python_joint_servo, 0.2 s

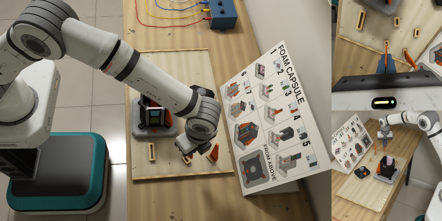R joints 18 40 82 0 58 -141, 651 -192 128, 0 0 -100, 84 55 0, 3. Torso joints 513. Base. Camera 531 -489 911, 5 48 -87, 100 -3 4
arm.servo_j([0.314, 0.702, 1.424, -0.001, 1.017, -2.464])
arm.gripper.move(0.003)
torso.move(0.513)
base.move(0.000, 0.000, 0.000)

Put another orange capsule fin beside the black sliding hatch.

arm.servo_j([0.315, 0.637, 1.479, 0.019, 1.042, -2.336])
arm.gripper.move(0.000)
